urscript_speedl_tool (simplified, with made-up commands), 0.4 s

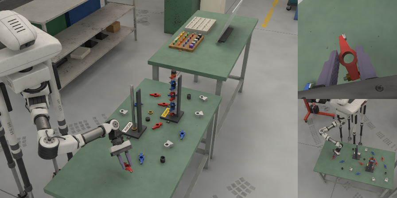R -138 1278 1201, 35 71 -61, -86 -1 -51, 29. Base. Camera 1354, -1 58 82, 100 2 0

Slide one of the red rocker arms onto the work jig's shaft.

speedl(in_tool([0.017, -0.054, -0.141, 0.49, 0.00, -0.47]), a=5)
rq_move(252)
set_base([0.000, 0.000, 0.000])
